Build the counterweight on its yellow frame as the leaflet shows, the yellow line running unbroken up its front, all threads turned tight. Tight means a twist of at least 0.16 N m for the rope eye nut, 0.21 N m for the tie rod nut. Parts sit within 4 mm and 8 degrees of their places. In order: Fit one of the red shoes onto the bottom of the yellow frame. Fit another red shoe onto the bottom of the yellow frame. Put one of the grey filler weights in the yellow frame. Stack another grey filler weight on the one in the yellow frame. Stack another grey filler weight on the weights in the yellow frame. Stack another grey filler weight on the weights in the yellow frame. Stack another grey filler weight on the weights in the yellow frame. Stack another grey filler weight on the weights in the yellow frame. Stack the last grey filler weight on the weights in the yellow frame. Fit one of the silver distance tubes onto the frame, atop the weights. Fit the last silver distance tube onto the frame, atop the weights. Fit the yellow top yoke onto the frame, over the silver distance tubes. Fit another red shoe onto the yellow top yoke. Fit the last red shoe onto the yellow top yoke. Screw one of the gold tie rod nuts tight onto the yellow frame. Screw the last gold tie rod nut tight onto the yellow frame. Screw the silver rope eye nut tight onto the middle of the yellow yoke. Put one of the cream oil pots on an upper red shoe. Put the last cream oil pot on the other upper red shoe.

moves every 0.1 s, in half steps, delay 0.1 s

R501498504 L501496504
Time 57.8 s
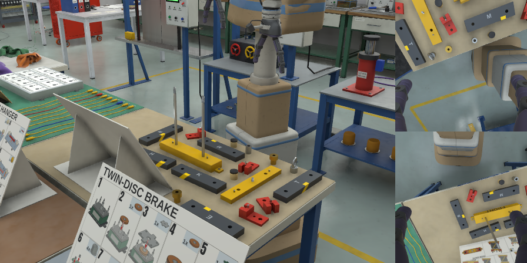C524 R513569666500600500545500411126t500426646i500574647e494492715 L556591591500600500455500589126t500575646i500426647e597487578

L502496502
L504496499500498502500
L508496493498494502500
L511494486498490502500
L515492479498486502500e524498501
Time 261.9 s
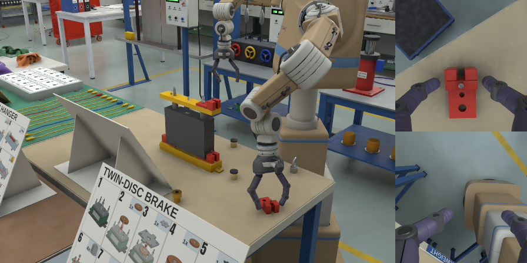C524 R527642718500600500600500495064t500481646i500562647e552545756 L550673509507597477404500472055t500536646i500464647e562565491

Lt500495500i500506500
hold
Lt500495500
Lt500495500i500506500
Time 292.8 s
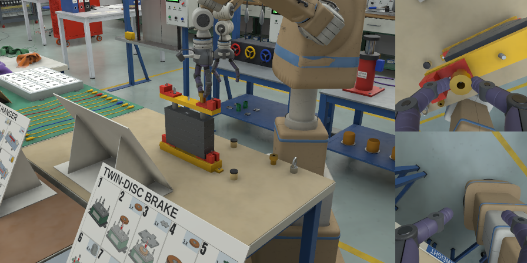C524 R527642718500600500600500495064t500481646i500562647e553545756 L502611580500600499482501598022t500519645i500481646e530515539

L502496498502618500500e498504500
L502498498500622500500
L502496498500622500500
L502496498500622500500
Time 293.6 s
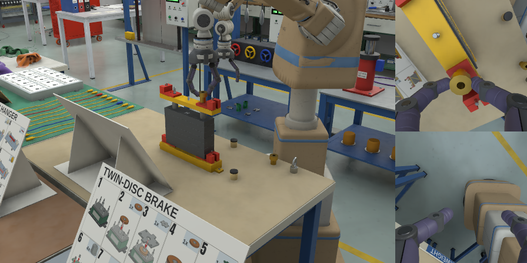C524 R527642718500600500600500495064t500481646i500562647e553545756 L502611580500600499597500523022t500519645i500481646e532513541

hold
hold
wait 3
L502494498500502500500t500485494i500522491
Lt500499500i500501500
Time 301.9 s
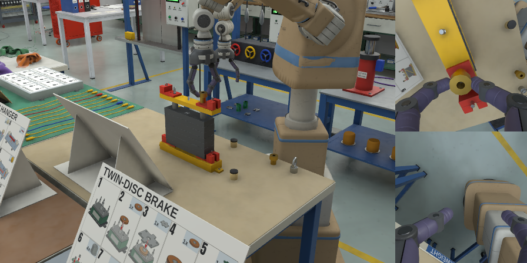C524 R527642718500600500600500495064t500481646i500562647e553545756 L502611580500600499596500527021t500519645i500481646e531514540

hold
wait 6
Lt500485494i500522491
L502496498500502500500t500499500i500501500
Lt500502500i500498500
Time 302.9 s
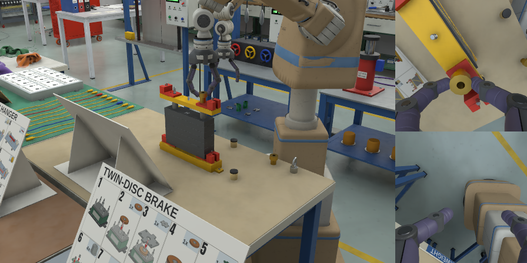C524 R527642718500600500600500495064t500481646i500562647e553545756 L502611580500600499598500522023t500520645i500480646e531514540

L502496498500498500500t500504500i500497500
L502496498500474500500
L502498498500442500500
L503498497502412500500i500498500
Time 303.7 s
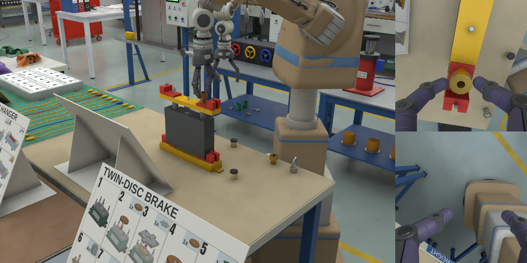C524 R527642718500600500600500495064t500481646i500562647e553545756 L502611580500600500532500595031t500524645i500476646e529518537

L504498499500378500500i500499500
L502498498500378500500
L503498497500380500500
L503498497500380502500e494512501
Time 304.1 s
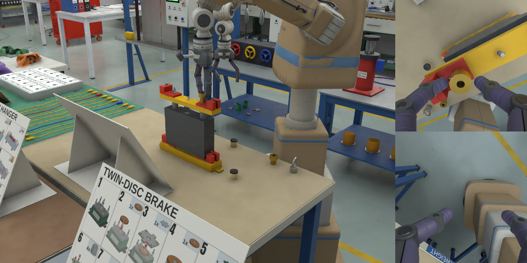C524 R527642718500600500600500495064t500481646i500562647e553545756 L502611580500600500447500585034t500526646i500475646e528521536

L502498498498380500500
L504498501500380500500e495506505
L504498499500378500500e499498504
L503498497500380500500
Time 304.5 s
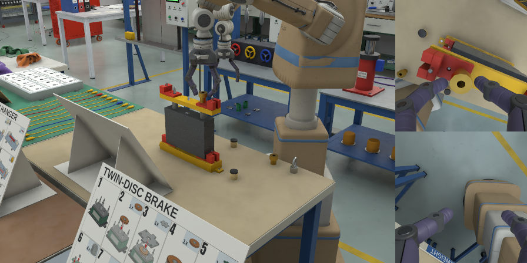C524 R527642718500600500600500495064t500481646i500562647e553545756 L502611580500600500401500512034t500526646i500475646e528522536

L502498498500380500500e499500504
L502498498500378500500e501496506
L502498498500378500500
L502498498500378500500e496508501
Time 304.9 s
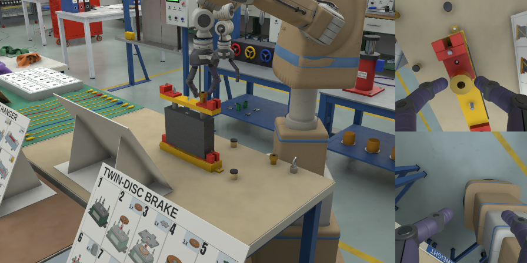C524 R527642718500600500600500495064t500481646i500562647e553545756 L502611580500600500428500431034t500526646i500475646e528522536

L502498498500380500500e499498504
L502498498500378500500
L502498498500378500500e499500504
L503498497500380500500e501496504
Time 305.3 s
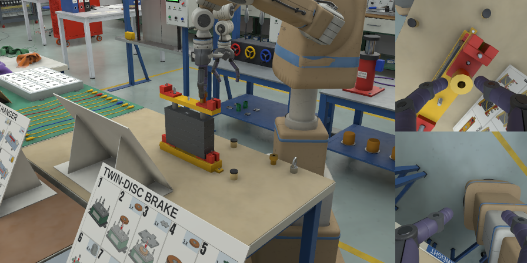C524 R527642718500600500600500495064t500481646i500562647e553545756 L502611580500600500506500400034t500526646i500475646e527523536

L502498498500378502500
L502498498500380502500e498504500
L502498498500378500500e500498502
L502496498502378500500
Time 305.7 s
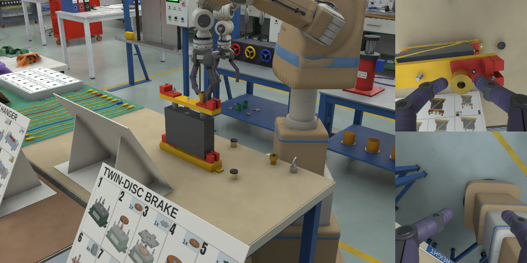C524 R527642718500600500600500495064t500481646i500562647e553545756 L502611580500600499581499442034t500526646i500475646e528522536

L502496498502386500500
L505498497500426500500
hold
L502498498
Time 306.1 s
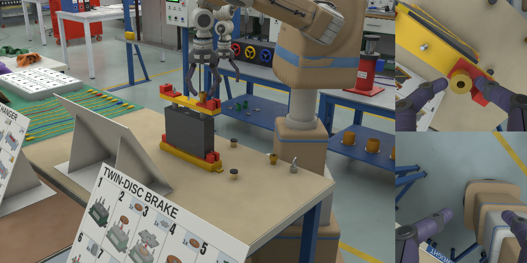C524 R527642718500600500600500495064t500481646i500562647e553545756 L502611580500600500600500492034t500526646i500475646e527524535

hold
L502498498500500500500
hold
Lt500489500i500511500
L502498498500498500500t500492498i500510498
Lt500496500i500503500e501494504
Lt500491497i500511496
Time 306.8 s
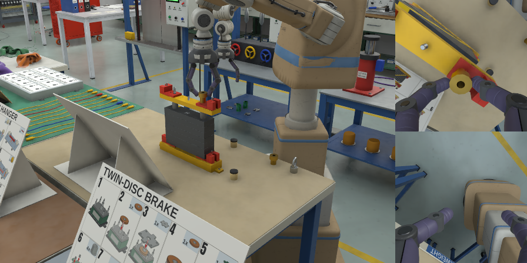C524 R527642718500600500600500495064t500481646i500562647e553545756 L502611580501600499600499492025t500520647i500479647e527524535

L502498498t500480492i500527488
Lt500470485i500540477
L502498498500516500500t500471484i500540476
L502498498502544500500t500471485i500540477
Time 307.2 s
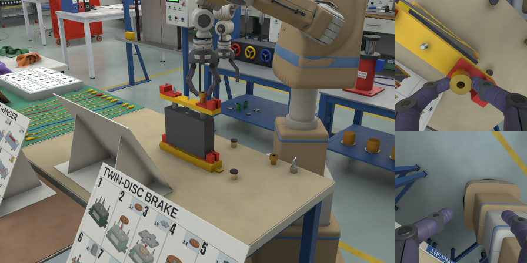C524 R527642718500600500600500495064t500481646i500562647e553545756 L502611580501600499600499492021t500519646i500481646e527523536

L502498498502574500500
L502498498500600500500
L502498500500614500500e503484513
L502498500500622500500
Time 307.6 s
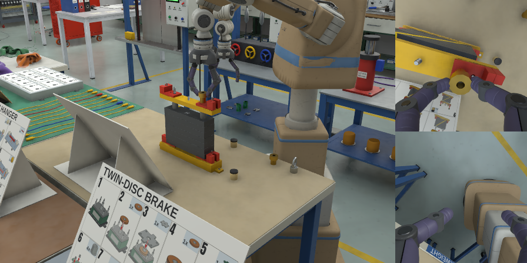C524 R527642718500600500600500495064t500481646i500562647e553545756 L502611580500600500579499438021t500518645i500481646e528522536

L502498500500622500500
L502496500500620500500
L502498500500620500500e506484511
L502498500500620500500
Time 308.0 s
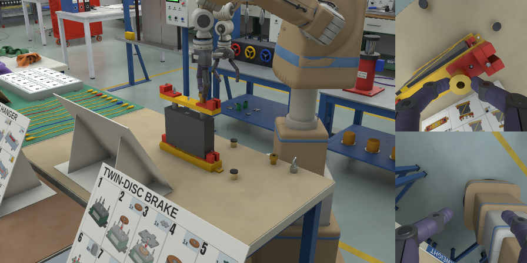C524 R527642718500600500600500495064t500481646i500562647e553545756 L502611580500600500502500400021t500518645i500481646e529518538

L504496501500622500500
L504498501500620500500
L504498499500620500500
L504496499500618500500
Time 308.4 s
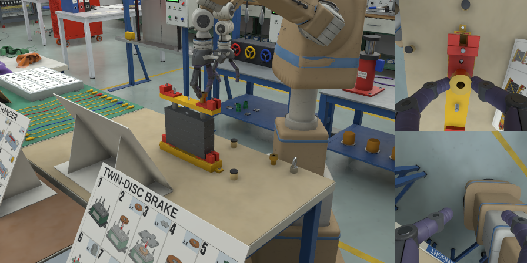C524 R527642718500600500600500495064t500481646i500562647e553545756 L502611580500600500432500427021t500518645i500481646e530516539

L504498499500620500500e498502502
L504498499500620500500
L504498499500620500500
L504498499500620500500e496506501
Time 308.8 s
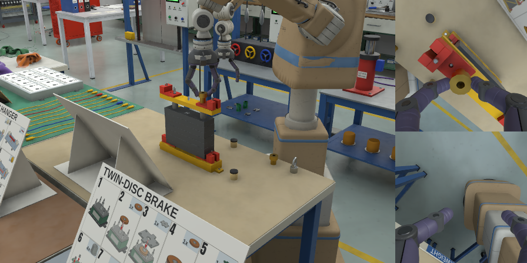C524 R527642718500600500600500495064t500481646i500562647e553545756 L502611580500600500400500506021t500518645i500481646e530515539

L504498499500622500500
L502498498500622500500
L503498497500622500500e496506501
L503498497500620500500
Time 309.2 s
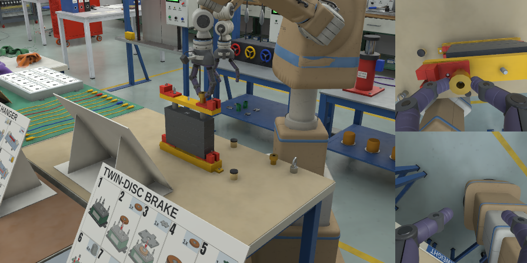C524 R527642718500600500600500495064t500481646i500562647e553545756 L502611580500600500450500587021t500518645i500481646e530515539

L503498497500618500500e498504502
L503498497500620500500e498504502
L502498498500620500500
L502498498500622500500
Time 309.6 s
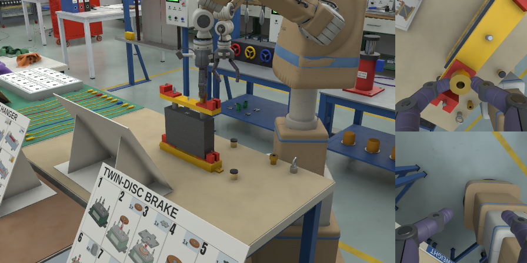C524 R527642718500600500600500495064t500481646i500562647e553545756 L502612580500600500534500594021t500518645i500481646e530516539

L502496498500620500500
L502498498500620500500
L500498498500596500500
L500496498500550500500
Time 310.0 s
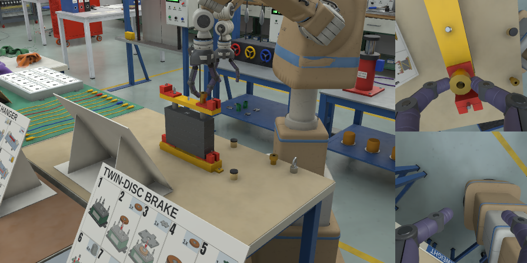C524 R527642718500600500600500495064t500481646i500562647e553545756 L502612580500600499593500536021t500518645i500481646e531513541

hold
hold
L502498498500500500500t500478490i500532484
Lt500492497i500512496
L500496498500502500500t500501500i500499500
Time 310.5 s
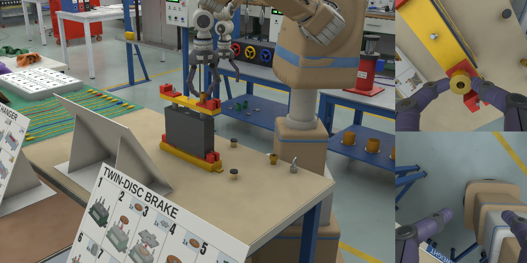C524 R527642718500600500600500495064t500481646i500562647e553545756 L502612580500600499597500524022t500519646i500480646e531513541

L502496498502498500500t500503500i500497500
L502498498502472500500t500503500i500496500
L502498498500442500500
L502498498500412500500i500499500e494508501
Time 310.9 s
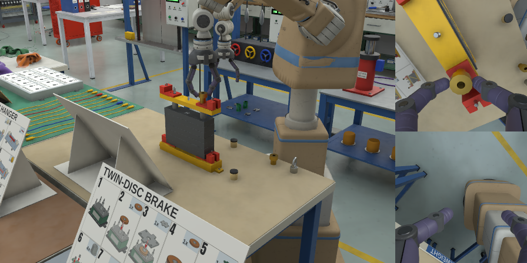C524 R527642718500600500600500495064t500481646i500562647e553545756 L502611580500600500591500542029t500523646i500477646e531514540

L502498498500394500500t500502500i500499500
L502498498500386500500
L503498497500382500500
L503498497500382502500t500501500
